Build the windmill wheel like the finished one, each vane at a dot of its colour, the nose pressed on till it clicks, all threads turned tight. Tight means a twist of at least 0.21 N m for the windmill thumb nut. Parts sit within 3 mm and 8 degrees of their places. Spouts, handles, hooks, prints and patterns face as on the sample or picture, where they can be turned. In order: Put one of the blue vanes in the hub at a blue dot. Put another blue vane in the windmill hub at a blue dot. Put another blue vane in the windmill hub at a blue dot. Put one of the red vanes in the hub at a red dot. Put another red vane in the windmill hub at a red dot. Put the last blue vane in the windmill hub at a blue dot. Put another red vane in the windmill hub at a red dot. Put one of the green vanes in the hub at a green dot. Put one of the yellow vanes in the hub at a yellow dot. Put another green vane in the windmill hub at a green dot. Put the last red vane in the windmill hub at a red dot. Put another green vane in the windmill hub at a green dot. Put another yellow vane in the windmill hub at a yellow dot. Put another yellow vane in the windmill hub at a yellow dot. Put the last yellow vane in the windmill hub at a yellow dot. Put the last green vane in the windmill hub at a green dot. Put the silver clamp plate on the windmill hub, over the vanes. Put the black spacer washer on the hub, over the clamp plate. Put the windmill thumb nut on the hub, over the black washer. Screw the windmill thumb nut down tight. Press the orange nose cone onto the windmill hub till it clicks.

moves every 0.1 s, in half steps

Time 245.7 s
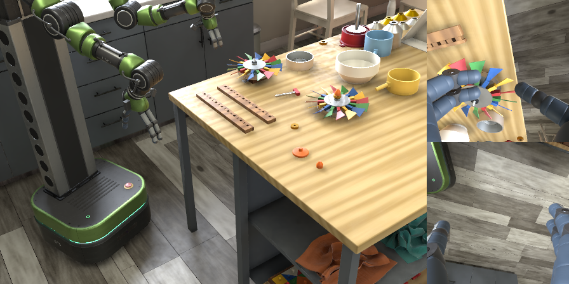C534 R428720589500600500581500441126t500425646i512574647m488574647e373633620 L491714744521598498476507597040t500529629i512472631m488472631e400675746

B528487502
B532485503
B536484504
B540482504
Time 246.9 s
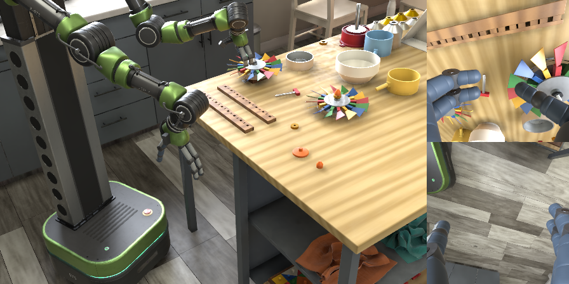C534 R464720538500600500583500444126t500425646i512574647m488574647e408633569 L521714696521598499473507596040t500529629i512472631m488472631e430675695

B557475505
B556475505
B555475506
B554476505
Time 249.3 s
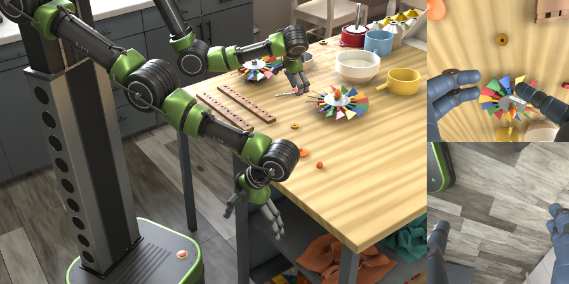C534 R513720477500600500585500448126t500425646i512574647m488574647e456633505 L563714637521598500468506595040t500529629i512472631m488472631e472675632

hold
hold
L498496500
L498492500
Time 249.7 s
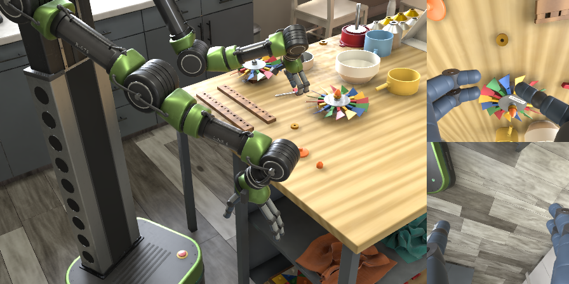C534 R513720477500600500585500448126t500425646i512574647m488574647e456633505 L563714637521598500468507595040t500529629i512472631m488472631e472675632

L498490500
hold
L498502500500500502500
L496518499499500504500
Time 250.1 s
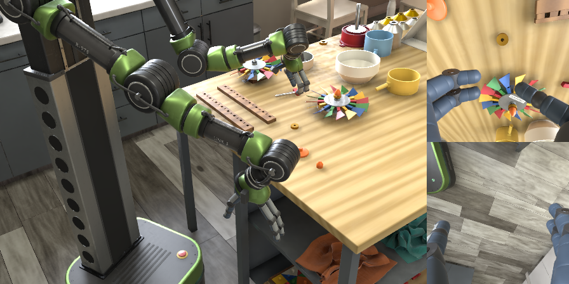C534 R513720477500600500585500448126t500425646i512574647m488574647e456633505 L563713637521598500468506595040t500529629i512472631m488472631e473675632

L496550499500500510500
L494578499501500518500
L492598497500500524500
L492604497499500526500
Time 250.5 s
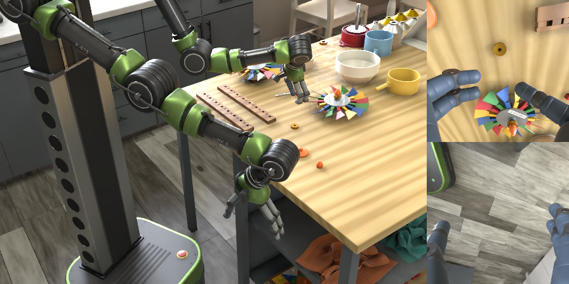C534 R513720477500600500585500448126t500425646i512574647m488574647e456633505 L562725637511599500468503595040t500529629i512472631m488472631e476674632

L492606497500500522500
L494600497500500514500
L494578499
L494550499500500502500
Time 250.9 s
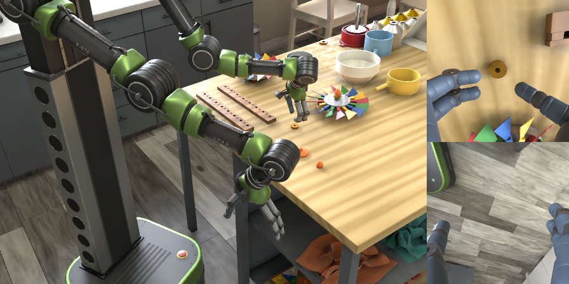C534 R514720477500600500585500448126t500425646i512574647m488574647e456633505 L561743636500600500468500595040t500529629i512472631m488472631e482671631

L496524499
hold
L498500500
hold
hold
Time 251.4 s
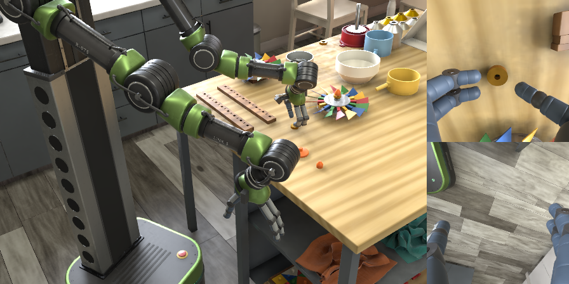C534 R513720477500600500585500448126t500425646i512574647m488574647e456633505 L561746636500600500468500595040t500529629i512472631m488472631e483670631

L498504500
L498512500
L498518500
L498520500
